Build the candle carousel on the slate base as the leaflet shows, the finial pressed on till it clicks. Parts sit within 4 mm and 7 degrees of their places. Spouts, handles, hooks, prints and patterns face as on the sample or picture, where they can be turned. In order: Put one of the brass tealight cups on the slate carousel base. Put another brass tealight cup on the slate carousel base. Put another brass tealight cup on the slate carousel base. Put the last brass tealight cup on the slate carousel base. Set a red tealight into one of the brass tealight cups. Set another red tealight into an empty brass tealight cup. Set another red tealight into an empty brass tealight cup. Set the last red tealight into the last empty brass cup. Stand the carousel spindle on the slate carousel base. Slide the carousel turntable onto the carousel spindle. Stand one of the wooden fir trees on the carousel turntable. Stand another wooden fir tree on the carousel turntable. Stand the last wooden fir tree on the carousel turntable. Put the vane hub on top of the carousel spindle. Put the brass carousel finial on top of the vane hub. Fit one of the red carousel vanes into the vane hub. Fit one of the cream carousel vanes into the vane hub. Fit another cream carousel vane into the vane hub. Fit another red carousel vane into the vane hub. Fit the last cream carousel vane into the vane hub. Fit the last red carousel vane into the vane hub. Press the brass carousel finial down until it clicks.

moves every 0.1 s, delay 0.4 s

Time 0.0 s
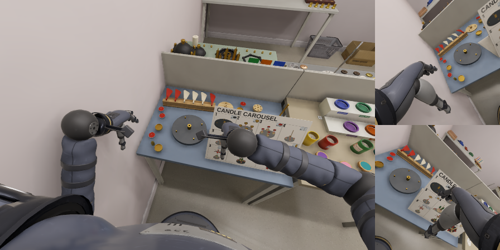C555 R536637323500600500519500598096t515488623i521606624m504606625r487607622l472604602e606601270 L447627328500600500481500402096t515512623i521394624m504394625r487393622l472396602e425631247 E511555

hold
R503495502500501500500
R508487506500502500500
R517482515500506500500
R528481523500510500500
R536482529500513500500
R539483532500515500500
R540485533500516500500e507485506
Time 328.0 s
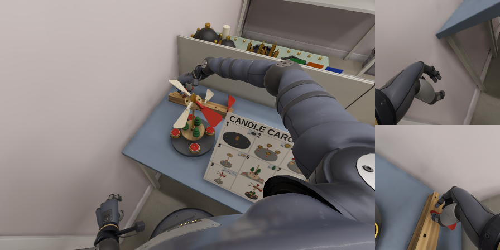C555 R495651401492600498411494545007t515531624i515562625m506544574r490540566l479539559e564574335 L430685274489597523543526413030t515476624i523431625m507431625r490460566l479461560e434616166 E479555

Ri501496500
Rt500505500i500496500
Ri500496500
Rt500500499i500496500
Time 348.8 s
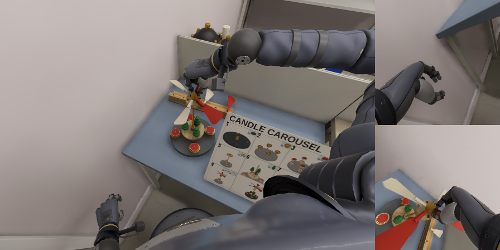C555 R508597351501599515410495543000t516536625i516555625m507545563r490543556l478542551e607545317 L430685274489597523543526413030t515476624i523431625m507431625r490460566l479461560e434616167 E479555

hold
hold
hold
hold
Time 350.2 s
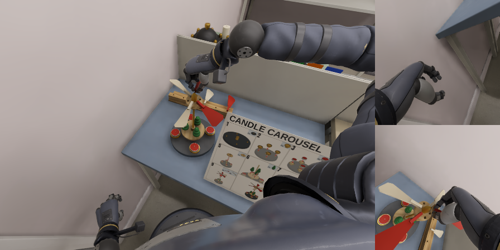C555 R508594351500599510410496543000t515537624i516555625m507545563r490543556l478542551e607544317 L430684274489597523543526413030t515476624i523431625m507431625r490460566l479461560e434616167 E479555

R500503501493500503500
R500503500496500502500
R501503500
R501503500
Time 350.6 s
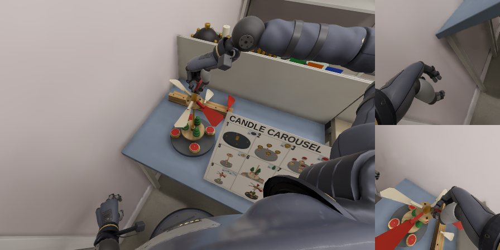C555 R508595351492599490410497543000t515537624i516555625m507545563r490543556l478542551e608547317 L430684274489597523543526413030t515476624i523431625m507431625r490460566l479461560e434616166 E479555

R500503500
R500505500
R500506500
R500508500500500499500e499499501
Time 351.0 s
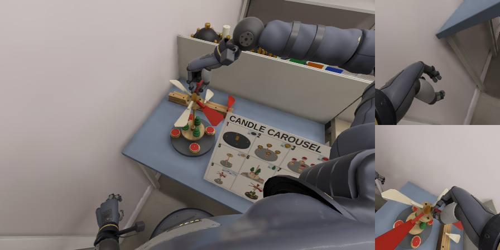C555 R508597351489598485410497543000t515537624i516555625m507545563r490543556l478542551e608547317 L430685274489597523543526413030t515476624i523431625m507431625r490460566l479461560e434616166 E479555

R501508500e500498500
R500505500
Rt502507498
hold
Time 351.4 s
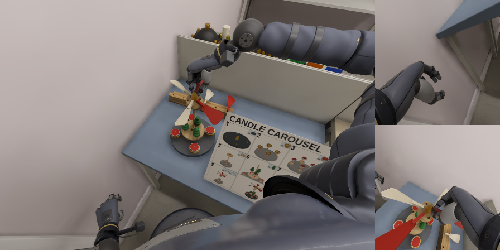C555 R508597351489598485410496543000t515537624i516555625m507545563r490543556l478542551e608548317 L430685274489597523543526413030t515476624i523431625m507431625r490460566l479461560e434616167 E479555

hold
hold
hold
hold
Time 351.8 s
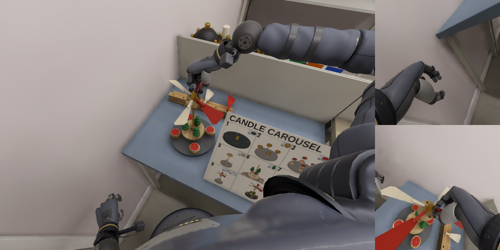C555 R508598351490598485410497543000t515538624i516554625m507545563r490543556l478542551e608547317 L430684274489597523543526413030t515476624i523431625m507431625r490460566l479461560e434616167 E479555

hold
R500498500
R501494500
R500491500
R500490500
R500493500
R500497500
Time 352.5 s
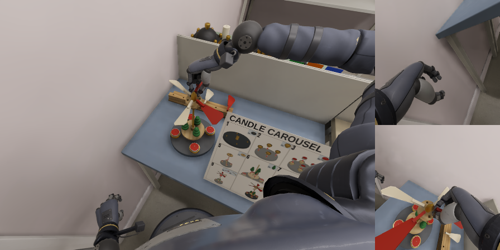C555 R508598351490598485410497543000t515538624i516554625m507545563r490543556l478542551e608547317 L430684274489597523543526413030t515476624i523431625m507431625r490460566l479461560e434616166 E479555

hold
hold
R500491500
R500484500
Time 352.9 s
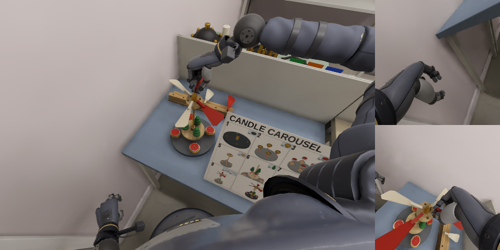C555 R508595351490598485410497543000t515538624i516554625m507545563r490543556l478542551e608546317 L430684274489597523543526413030t515476624i523431625m507431625r490460566l479461560e434616166 E479555

R504483501
R508488501
R516502503
R524517504501500500500
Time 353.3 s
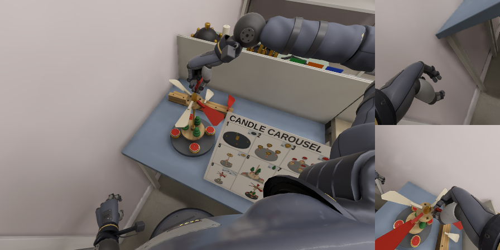C555 R508593351490598485410497543000t515538624i516554625m507545563r490543556l478542551e608546317 L430684274489597523543526413030t515476624i523431625m507431625r490460566l479461560e434616166 E479555

R531531505502500500500
R534538505502500499500
R535542505502500499500
R534542506503500499500
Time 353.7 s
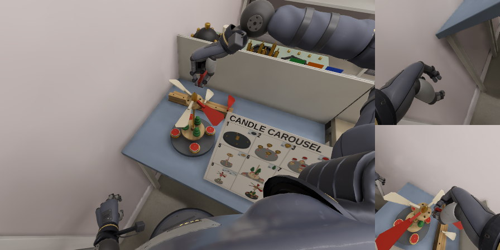C555 R513590352490598485410497543000t515538624i516554625m507545563r490543556l478542551e612547313 L431684274489597523543526413030t515476624i523431625m507431625r490460566l479461560e434616166 E479555

R534542506503500500500
R535542505502500500500t502507498
R536542504502500499500
R535542503503500499500
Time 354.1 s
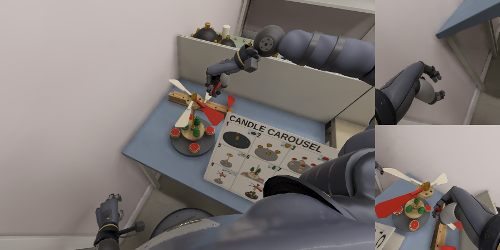C555 R527607355491599488410496543000t515538624i516554625m507545563r490543556l478542551e619552304 L430684274489597523543526413030t515476624i523431625m507431625r490460566l479461560e434616166 E479555

R534542502503500499500
R534541499503500499500
R530537494
R525531490502500500500
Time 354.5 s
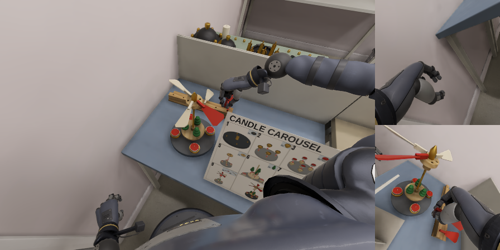C555 R542625357491599492410495543000t516537624i516554625m507545563r490543556l478542551e622554298 L430684274489597523543526413030t515476624i523431625m507431625r490460566l479461560e434616166 E479555

R518524483502500500500
R512519479502500499500
R507518481
R504517486
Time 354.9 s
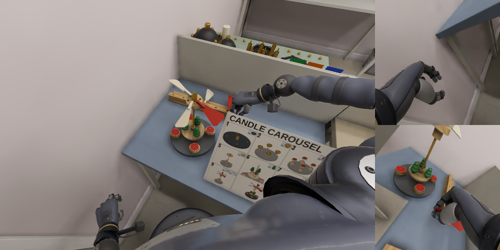C555 R554640356492600495410495543000t516537624i516554625m507545563r490543556l478542551e624556296 L430684274489597523543526413030t515476624i523431625m507431625r490460566l479461560e434616166 E479555

R502512493
hold
hold
hold
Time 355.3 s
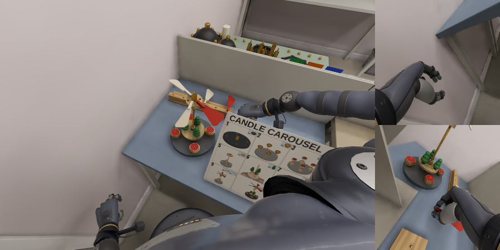C555 R560649349492600497410494543000t516537624i516554625m507545563r490543556l478542551e626555292 L430684274489597523543526413030t515476624i523431625m507431625r490460566l479461560e434616167 E479555

hold
hold
R499499500
hold
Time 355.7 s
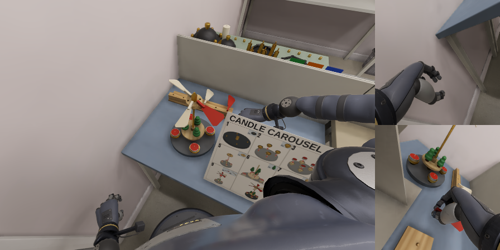C555 R561652347492600497410494542000t516537624i516554625m507545563r490543556l478542551e626556292 L430684274489597523543526413030t515476624i523431625m507431625r490460566l479461560e434616166 E479555

hold
R500500500
hold
hold
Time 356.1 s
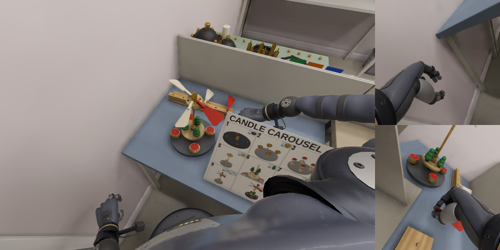C555 R561652347492600497410494542000t516537624i516554625m507545563r490543556l478542551e626556293 L430684274489597523543526413030t515476624i523431625m507431625r490460566l479461560e434616166 E479555

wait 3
R500509501498500501500
R500518501496500502500e492506516
R500521501495500503500
R500518502496500502500
R500515499497500501500
R500510499
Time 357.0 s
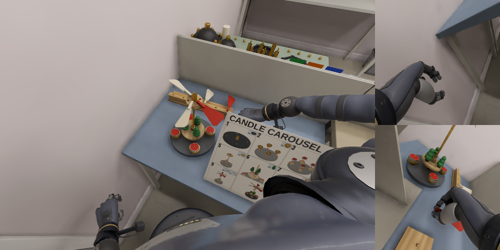C555 R561653347492600496410494543000t516537624i516554625m507545563r490543556l478542551e625556294 L430684274489597523543526413030t515476624i523431625m507431625r490460566l479461560e434616167 E479555

hold
R501502500
hold
hold
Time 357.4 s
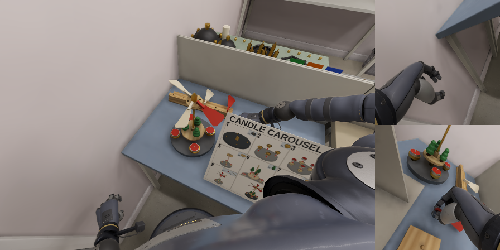C555 R561662347489599490410494543000t516537624i516554625m507545563r490543556l478542551e621560299 L430685274489597523543526413030t515476624i523431625m507431625r490460566l479461560e434616166 E479555

Rt500504499i500496499
R500502500t499500500i500499500
Rt500498500i500501500
Rt500496500i500502499
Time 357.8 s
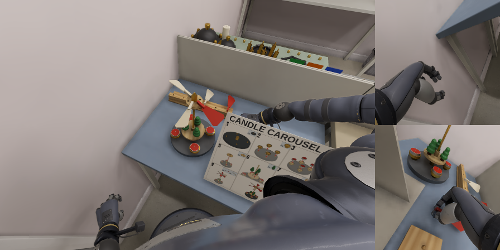C555 R561663347489599490410494543000t516538624i516554625m507545563r490543556l478542551e621560300 L430685274489597523543526413030t515476624i523431625m507431625r490460566l479461560e434617167 E479555

Rt500496500i500503499
hold
Rt500495501
hold
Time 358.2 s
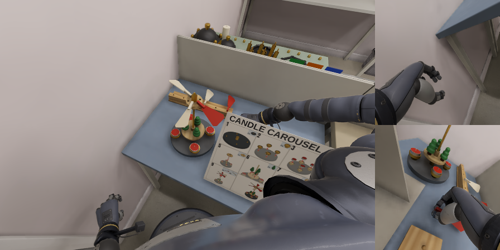C555 R561663347489599490410494543000t516537624i516557625m507545563r490543556l478542551e621561300 L430685274489597523543526413030t515476624i523431625m507431625r490460566l479461560e434617167 E479555

Rt499494501
hold
R501499499501500499500t499493502
R501495499503500498500t498494502i499502501m500498511r500497510l501498509
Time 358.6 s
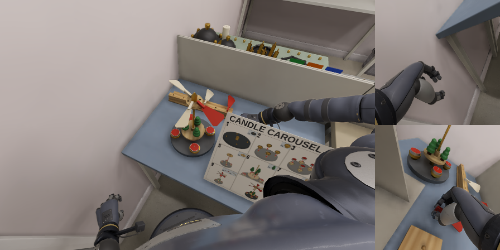C555 R561663347489599490410494543001t517537623i516559625m507545563r490543556l478542551e621561300 L430685274489597523543526413030t515476624i523431625m507431625r490460566l479461560e434617167 E479555

R501492500505500498500t499502500i500498500m500498510l501498508
R500490500505500498500t500502500i500501501m500500505r500499505l500499504
R500492500504500498500i500501500m500500502r500500502l500500502
Rm500500502r500500502
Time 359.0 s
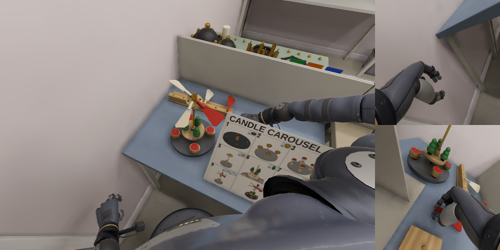C555 R561662347490599491410495543005t516532624i516559625m507545564r490543556l478541551e621560299 L430685274489597523543526413030t515476624i523431625m507431625r490460566l479461560e434616167 E479555

R500499500
hold
hold
hold
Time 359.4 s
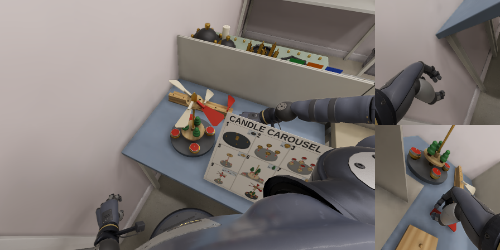C555 R561659347493600498410494543004t515533625i516560625m507543573r490540565l478539559e623558297 L430685274489597523543526413030t515476624i523431625m507431625r490460566l479461560e434617167 E479555

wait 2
R499500500498500497500t500498500i500502500
R497500501495499494500
R496501502492499490500
R497502503489500487500
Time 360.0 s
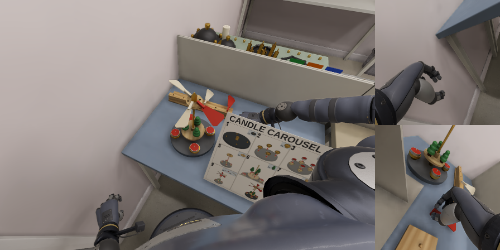C555 R561659347493600497410494543004t515533625i516561625m507543574r490540566l478539560e623558296 L430685274489597523543526413030t515476624i523431625m507431625r490460566l479461560e434617167 E479555

R497502503488501486500e486497522
R497501503488501485500
R497501503489500485500
R497502503490500486500
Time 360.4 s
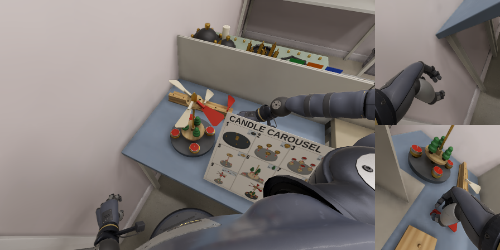C555 R560659347503599489409508541007t515531625i516562625m507543574r490540566l478539560e622558300 L430685274489597523543526413030t515476624i523431625m507431625r490460566l479461560e434617167 E479555

R498502502491500489500
R498500501493500492500e488504512
R499500500
R500500500499500498500
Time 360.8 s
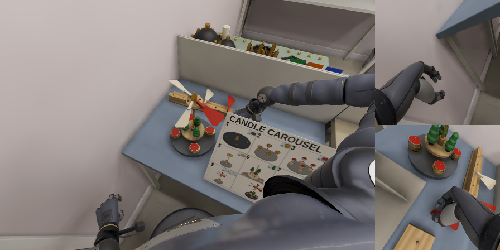C555 R560660348526592470415536538007t515531625i516562625m507543574r490540566l478539560e613557312 L430685274489597523543526413030t515476624i523431625m507431625r490460566l479461560e434616167 E479555

R500500500
hold
hold
hold
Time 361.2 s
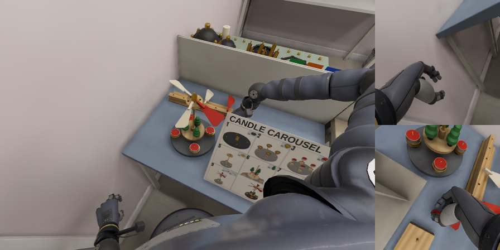C555 R560660348533588465418545535007t515531625i516562625m507543574r490540566l478539560e609558315 L430685274489597523543526413030t515476624i523431625m507431625r490460566l479461560e434616166 E479555

hold
R500500499
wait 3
Rt500507500i500496500
hold
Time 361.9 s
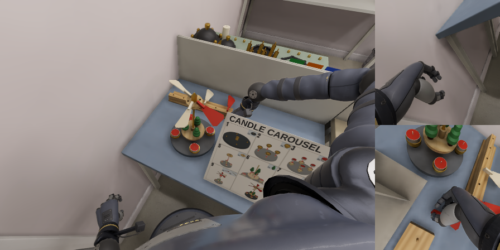C555 R560660348533587465418545535007t515531625i516562625m507543574r490540566l478539560e609558315 L430685274489597523543526413030t515476624i523431625m507431625r490460566l479461560e434617167 E479555

Rt500506500i500495500
Rt500506499i500495500
Rt500503499
Rt500505498i501496498r500500499l500500499
Rt501509497i502492497m500500497r500500497l500500497
Rl501500497
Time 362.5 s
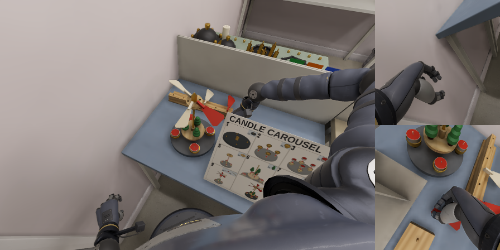C555 R560660348533587465418545535000t515537625i516559626m507543574r490540566l478539560e609558315 L430685274489597523543526413030t515476624i523431625m507431625r490460566l479461560e434617167 E479555

Ri501492497m500500497r500500497
Rm500500497r500500497l501501498
Rm500500497l501501498
Rm500500497r500500497l500500498
